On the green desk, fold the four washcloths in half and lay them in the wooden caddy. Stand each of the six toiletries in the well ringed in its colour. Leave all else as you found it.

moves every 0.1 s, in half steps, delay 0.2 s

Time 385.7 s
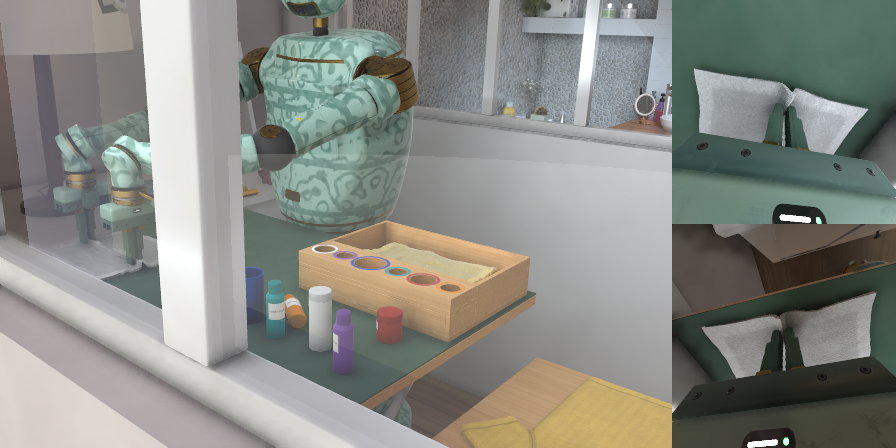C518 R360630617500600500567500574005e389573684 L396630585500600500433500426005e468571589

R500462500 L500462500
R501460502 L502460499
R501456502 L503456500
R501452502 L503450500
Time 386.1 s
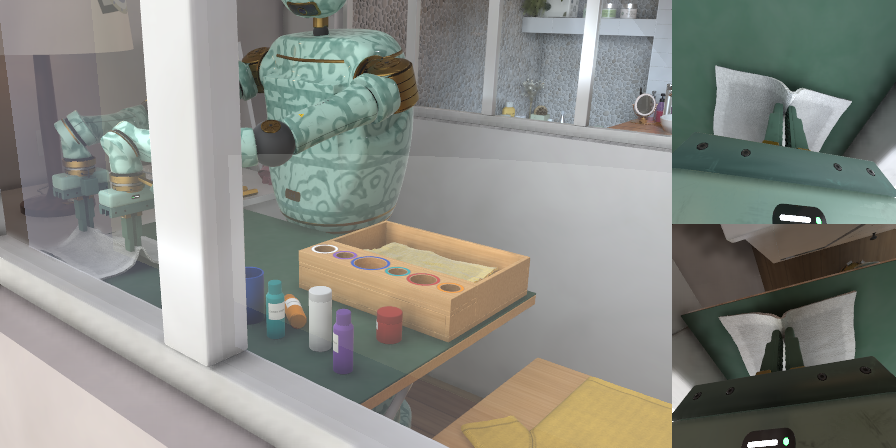C518 R360622617500600500567500574005e387570685 L396622585500600500433500426005e468568587

R503446500 L503446500
R504446502 L503446500
R504446502 L503446500
R503446503 L504448502499502498500
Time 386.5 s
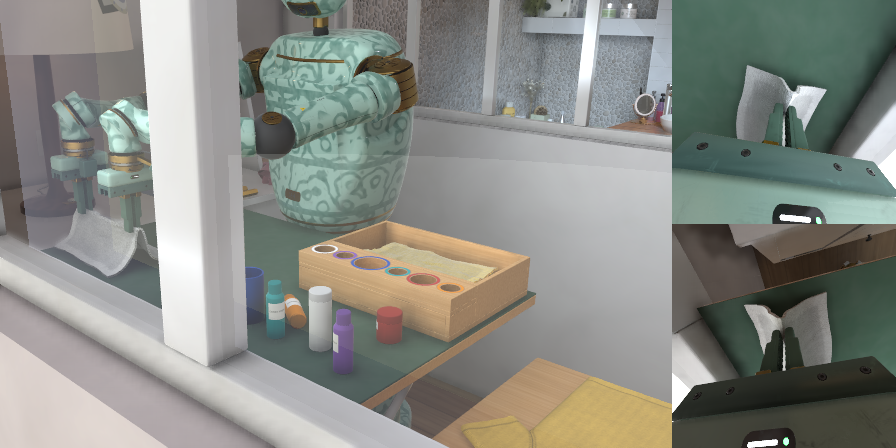C518 R361612617500600500567500574005e385566685 L396612585499600500433500426005e469564585

R505448503500502500500 L504450502
R505452503 L503452500
R507456502 L507454499
R511456501 L510456499502502499500
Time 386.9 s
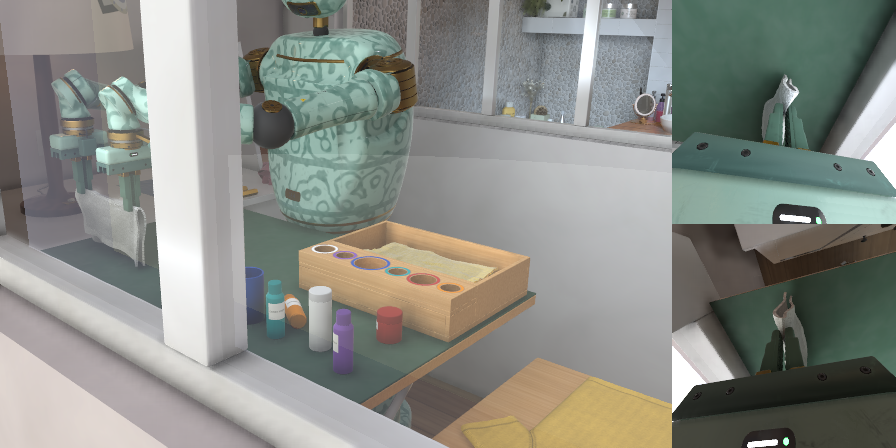C518 R362601618500600500568500573005e383560685 L397601585500600499432499427005e468559583

R517458501500502500500 L514458498
R520458502 L517458499500502500500
R523460502500502500500 L523462499
R528464502501504502500 L526464496500504500500
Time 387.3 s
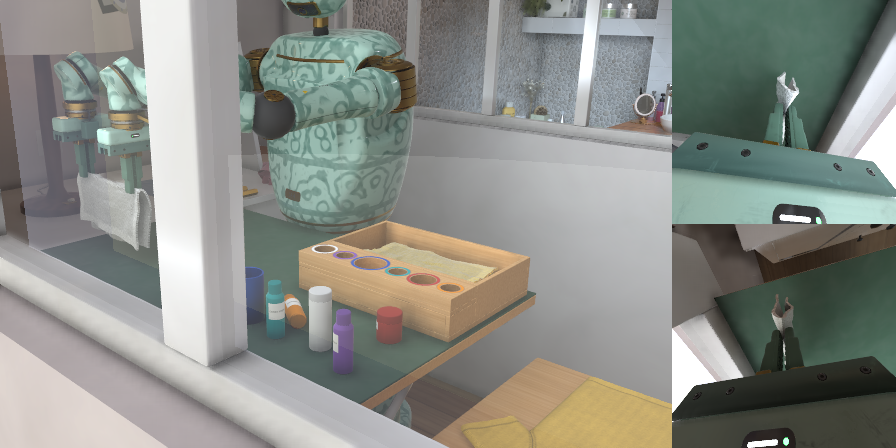C518 R364592618500600500569500573005e382555686 L399592585500600500431500427005e469553581

R530470501 L527470498
R533476501502502499500 L529474497500504500500
R538482502500504497500 L536482496
R547484500 L543486492502504499500
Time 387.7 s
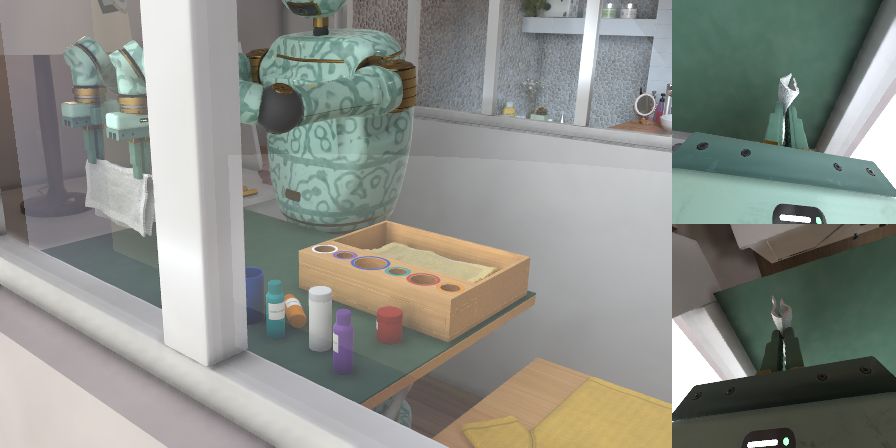C518 R370585618499600500570501571005e381550687 L404584584500600500430499429005e473550576

R557486496500504500500 L553486492502504499500
R564486495500506500500 L560486491500506500500
R570488496500506500500 L566488488499506498500
R573490496500506500500 L566490488500506497500
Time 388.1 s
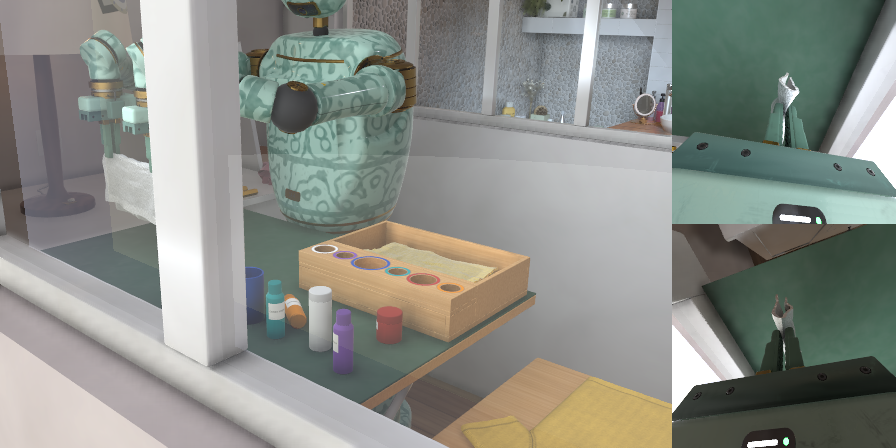C518 R380582617500600500572500569005e381547687 L413581583499600500428500431005e480548569

R570492496e507490486 L563492488
R564492495502504499500e508492485 L558492491502504499500
R549494496502504499500 L545494491
R534496497 L532496494500502500500
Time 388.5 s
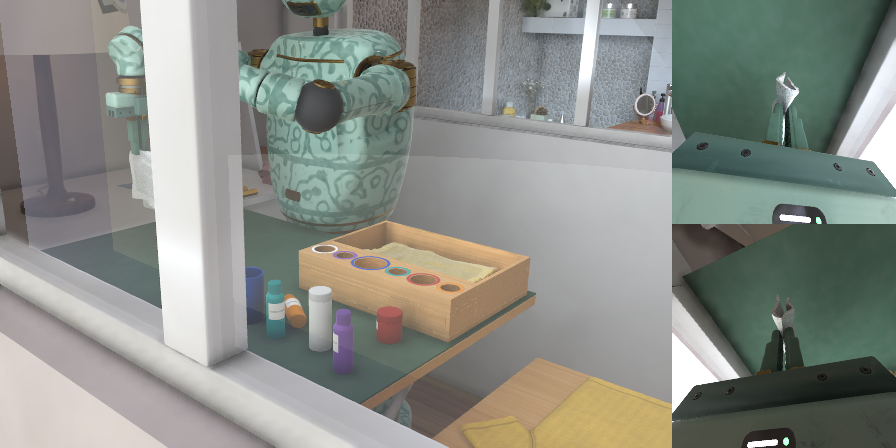C518 R395580616500600500575501566005e382543685 L427580580500600500425500434005e492547561

R520498499 L519498497
hold
hold
hold
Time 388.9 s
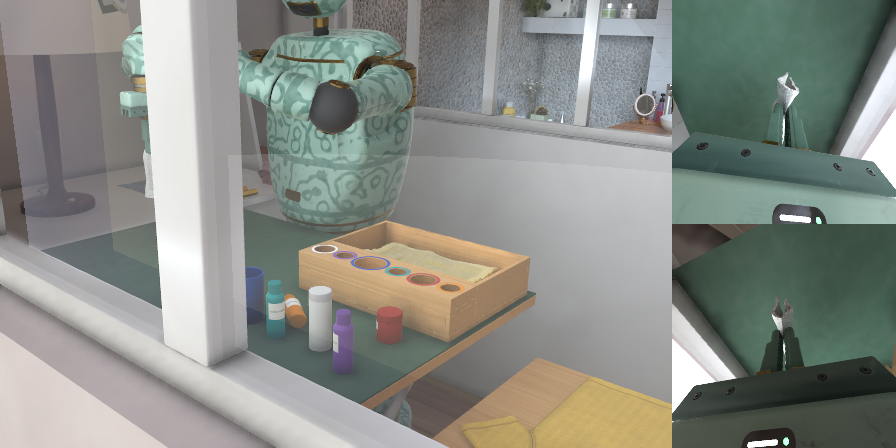C518 R401579615500600500576500565005e383542683 L433579579499600500424499435005e498546558

hold
hold
hold
hold
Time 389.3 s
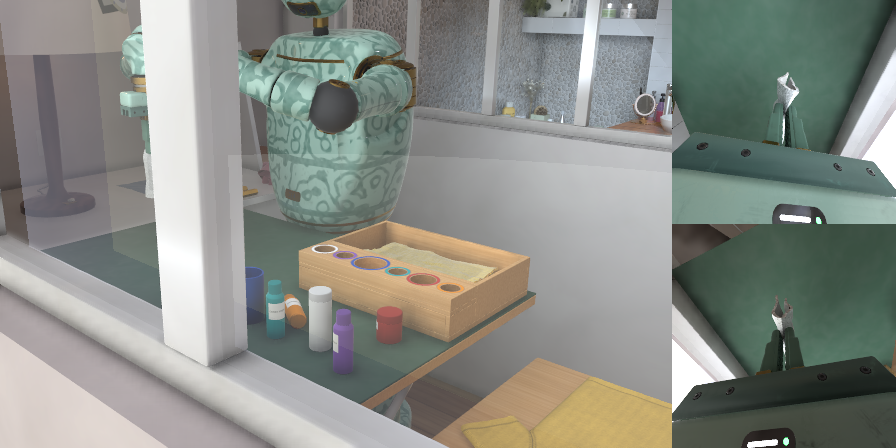C518 R401579615500600500576500565005e383542683 L432579579500600500424500435005e498546558

hold
hold
B498503501
B496507502
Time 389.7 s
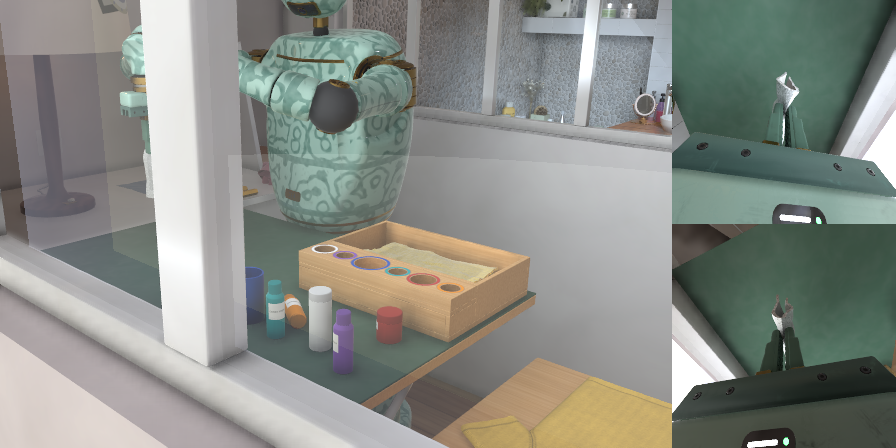C518 R401579615500600500576500565005e383542683 L432579579500600500424500435005e498546557

B493513502
B490518504
B487523505
B484527506
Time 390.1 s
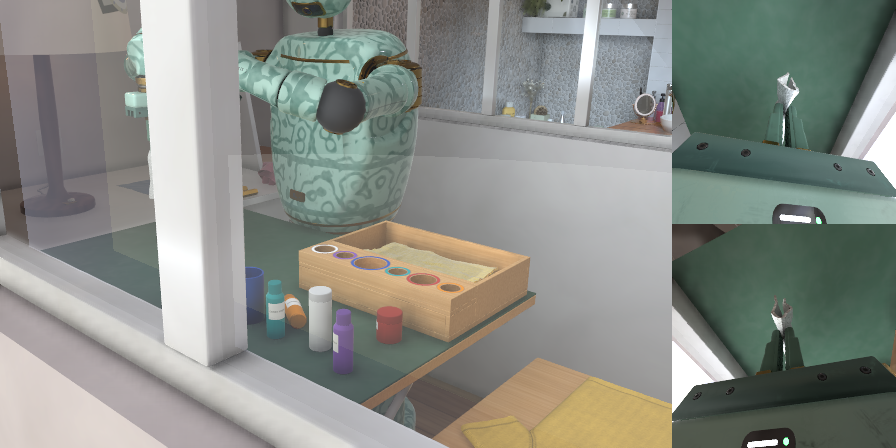C518 R405579613500600500575500566005e386542681 L437579577500600500425500434005e502546556

B482531506
B480535508
B477539509
B476541509
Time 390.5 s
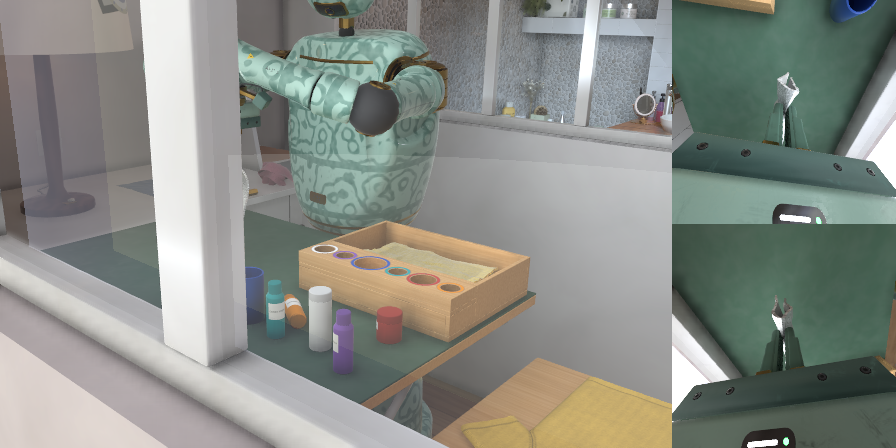C518 R420579607500600500574500567005e398542675 L452579571500600500426500433005e516546552

B475544509
B474545510
B473546510
B473546510
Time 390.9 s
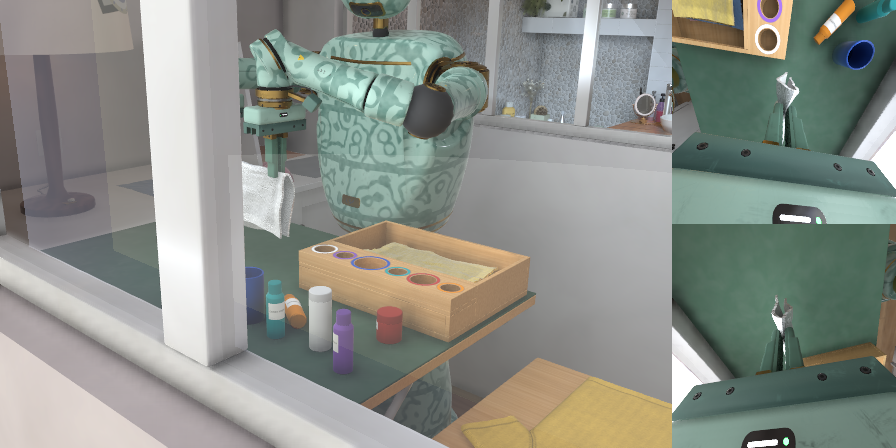C518 R442579598500600500572500569005e418542666 L475579563500600500428500431005e539546546

B473546510
B474545510
B475543510
B476541509
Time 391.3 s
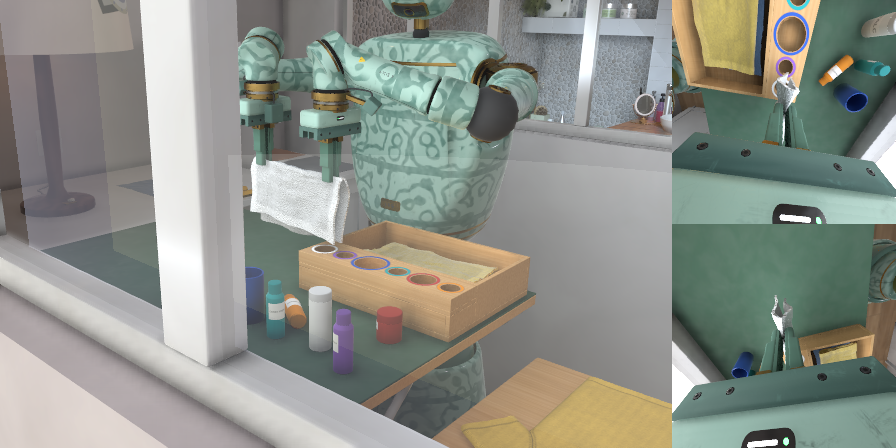C518 R466579589500600500570500571005e440542656 L500579555500600500430500429005e565546540

B477540509
B479537508
B481533507
B484527506
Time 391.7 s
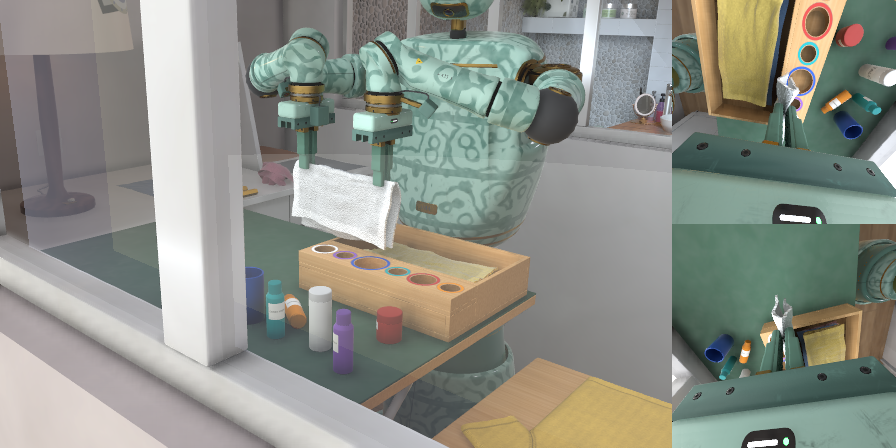C518 R488579581500600500568500573005e460542648 L523579549500600500432500427005e588546535

B487523505
B490518504
B492514503
B495508502
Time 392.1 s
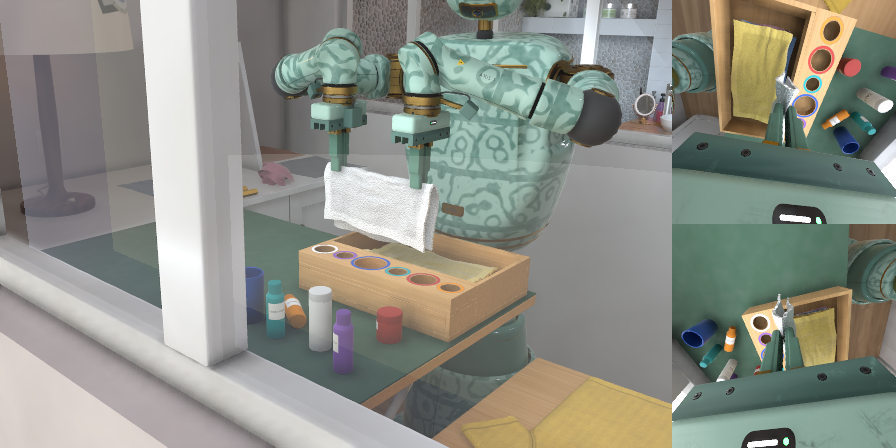C518 R502579577500600500567500574005e474542642 L538579545500600500433500426005e604546532

hold
hold
hold
hold
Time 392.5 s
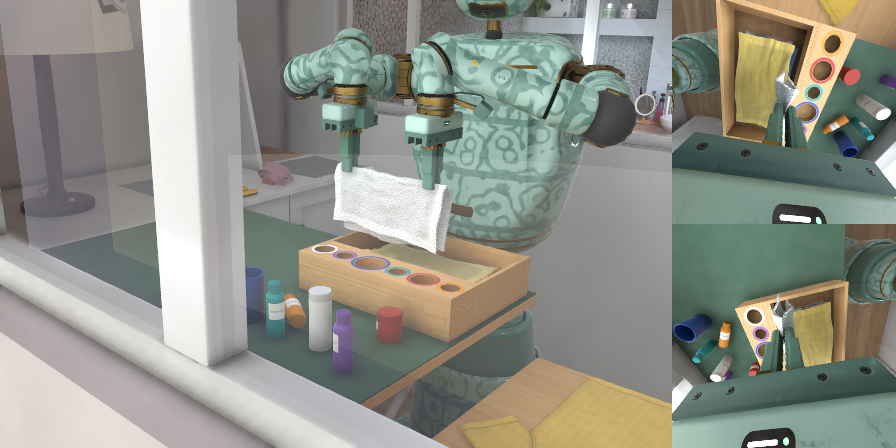C518 R506579576500600500567500575005e479542640 L542579544499600500433500425005e610546531

hold
hold
hold
hold
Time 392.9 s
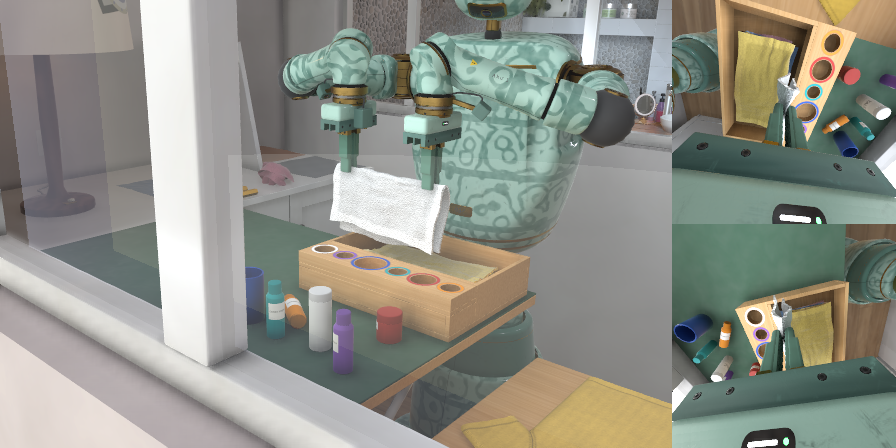C518 R506579576500600500567500575005e479542641 L541579544500600500433500425005e609546531

hold
R506498498 L506498498
R508498494 L508498494
R512500490 L512500490
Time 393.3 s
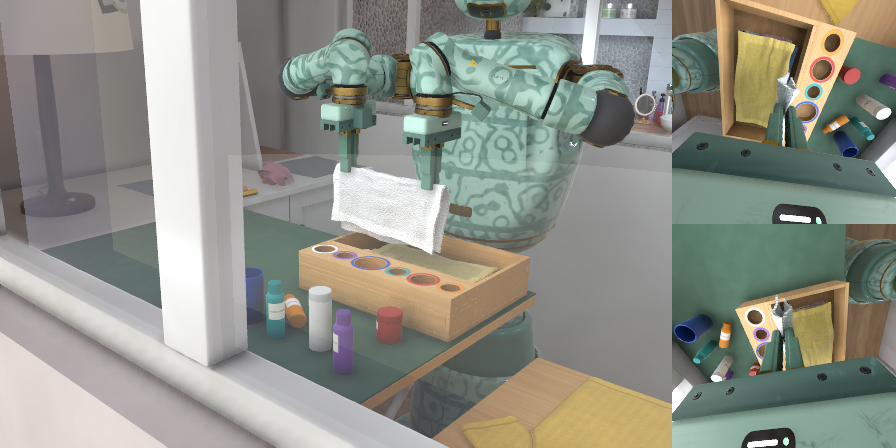C518 R506579576500600500567500575005e479542641 L541579544500600500433500425005e609546531

R515500487 L515500487
R517500486 L518500484
R517498486 L518500484
R517500486 L517500486
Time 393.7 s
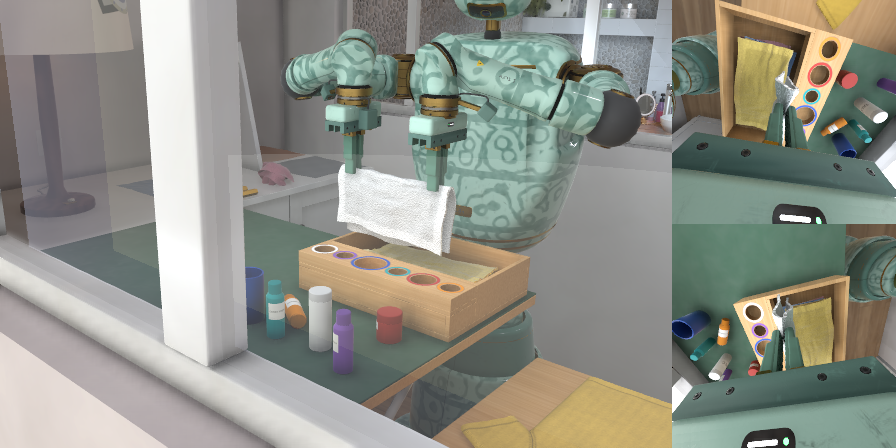C518 R508579573500600500567500575005e480542638 L544579541500600500433500425005e612546530

R515500487 L514500486
R512502487 L514502486
R512504487 L514506486
R512508487 L511508485499500498500
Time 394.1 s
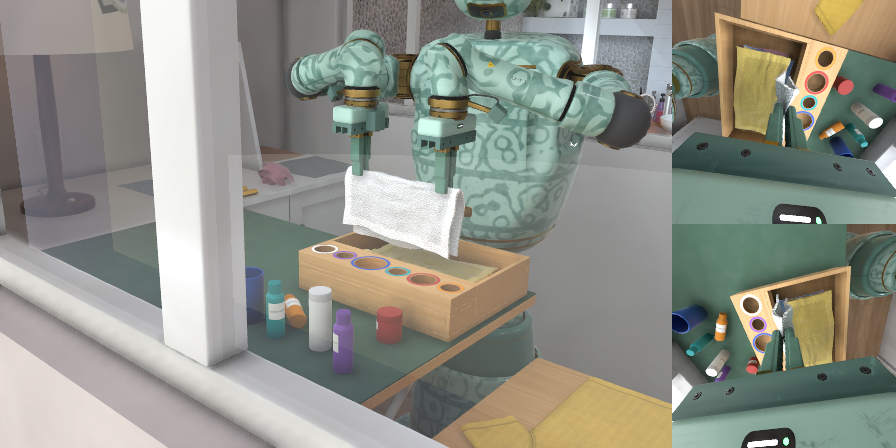C518 R511579570500600500567500575005e483541635 L547579538500600500433500425005e615547530

R510510487 L510510487
R507512489 L508512488
R506514492 L506514492500500500500
R503514495 L503514495
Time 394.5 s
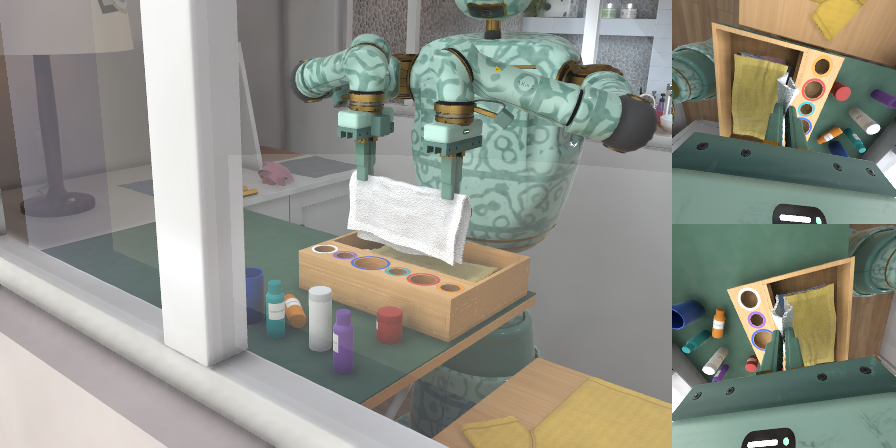C518 R514581567500600500567500574005e486542632 L549581535500600500433500426005e618548529

R500516497 L502514499
R500518500 L500516500
R500518500 L500520500
R500518500 L502520499
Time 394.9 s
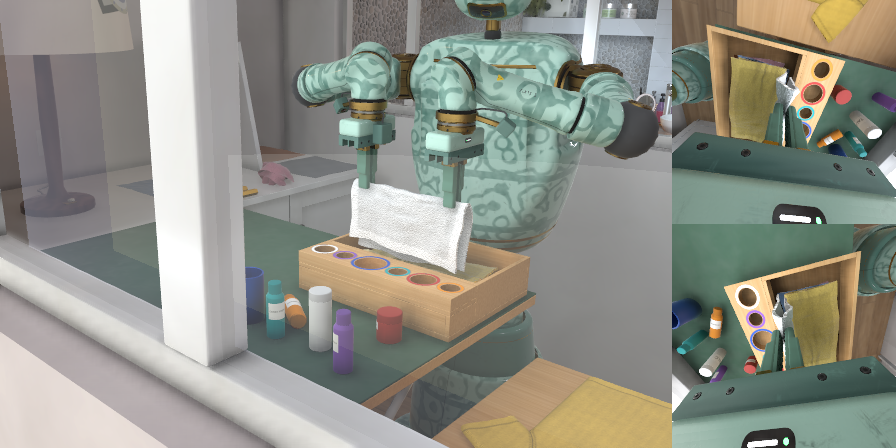C518 R514585566500600500567500575005e487545631 L550585534500600500433500426005e619550529

R500518500 L502518499e500522503
R500518500 L500518500
R500516503 L498516501
R500514503 L501514502
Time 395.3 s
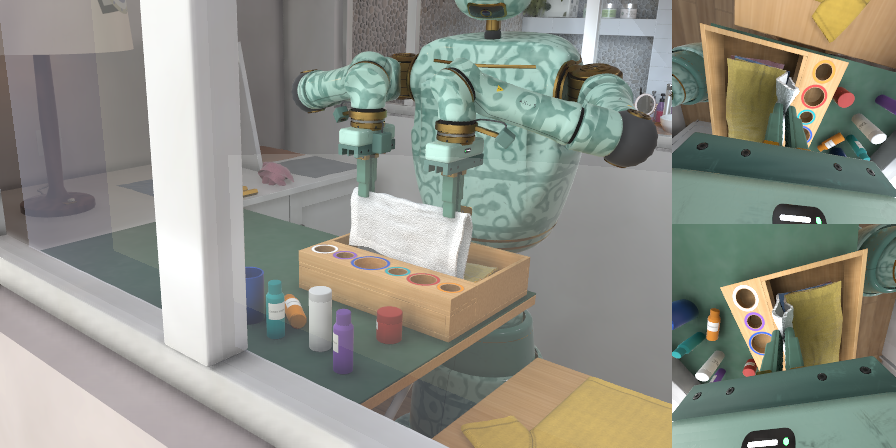C518 R514589565500600500567500574005e487548631 L550589533500600500433500426005e619554530

R501514502 L503512503
R503512503 L504512505
R505508506e498514504 L505510506
R509508511 L508508509
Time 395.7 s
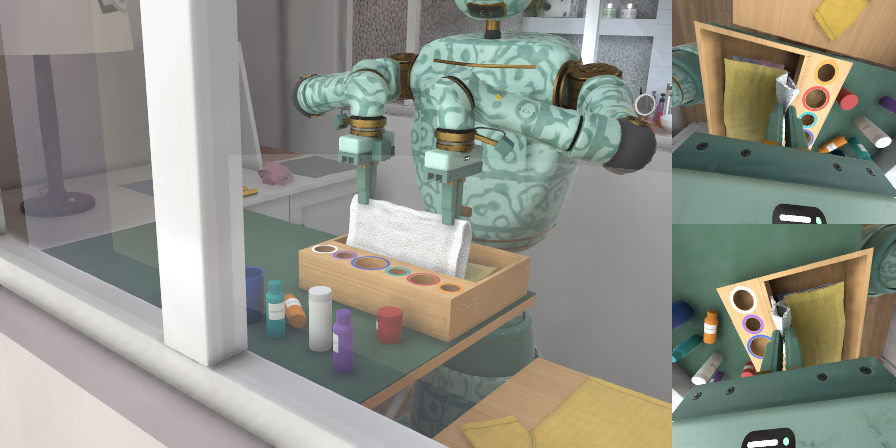C518 R514593565500600500567500575005e487550631 L550592534500600500433500426005e619557530

R512508514 L512506511
R512508514 L514508514
R512508514 L513508515
R513510515 L513510515
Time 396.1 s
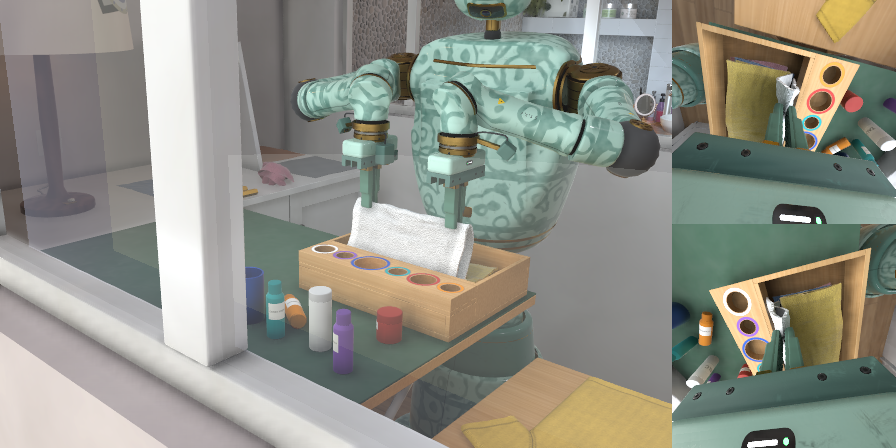C518 R516595567500600500567500574005e486553632 L551594535500600500433500426005e621558530

R514510517 L514510514
R514512517 L516512515
R516516518 L516516518
R514520520 L516520518
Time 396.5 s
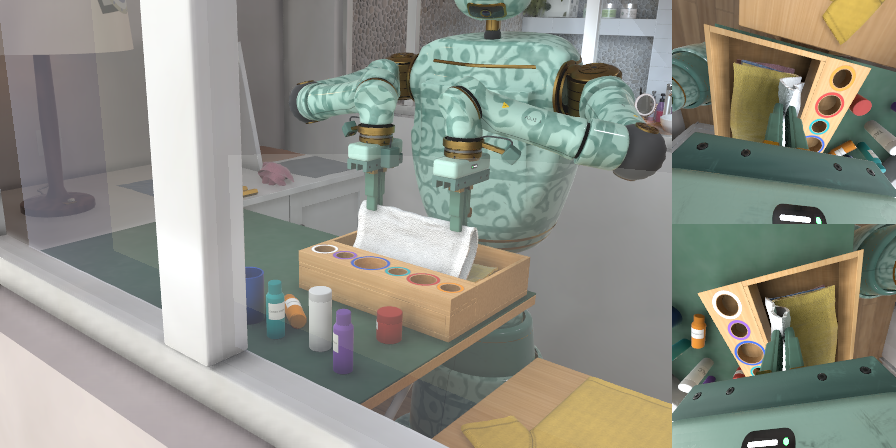C518 R519597570500600500567500575005e485554633 L554597538500600500433500426005e624560530

R516522518 L516522518
R517522520 L517524520
R517524520 L518524519
R517524520 L518524519
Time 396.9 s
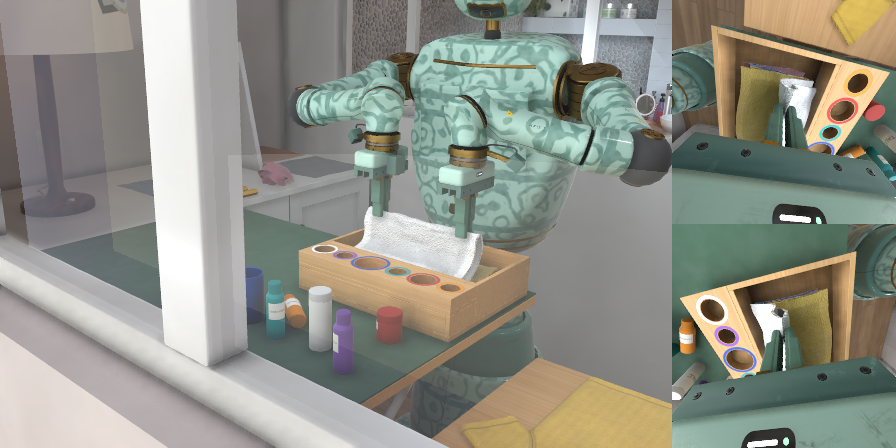C518 R522601574500600500567500575005e484556635 L557601542500600500433500426005e627562530

R517524520 L517524520
R517524520 L517524520
R517526520 L518524519e515524508
R517526520e501528510 L518524519
